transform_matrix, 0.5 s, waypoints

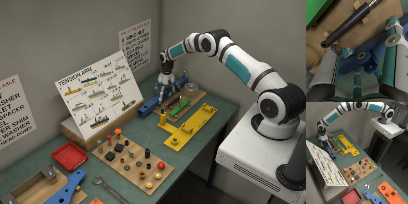R 704 -249 39, 0 0 -100, 100 0 0, 36, tips 0 -25 146, 99 -32 140, 14 23 145, -14 23 145, -99 -32 140. Base. Camera -17 802 953, 49 -62 -61, -78 -63 2
matrix: -0.002 1.000 -0.005 0.704 1.000 0.002 -0.002 -0.249 -0.002 -0.005 -1.000 0.039; gripper: 0.036; thumb: 0.000 -0.025 0.146; index: 0.099 -0.032 0.140; middle: 0.014 0.023 0.145; ring: -0.014 0.023 0.145; little: -0.099 -0.032 0.140
base: 0.000 0.000 0.000

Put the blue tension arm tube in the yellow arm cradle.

matrix: -0.002 1.000 -0.002 0.673 1.000 0.002 -0.003 -0.239 -0.003 -0.002 -1.000 0.110; gripper: 0.020; thumb: 0.000 0.003 0.128; index: 0.089 -0.029 0.146; middle: 0.002 0.003 0.132; ring: -0.002 0.003 0.132; little: -0.089 -0.029 0.145
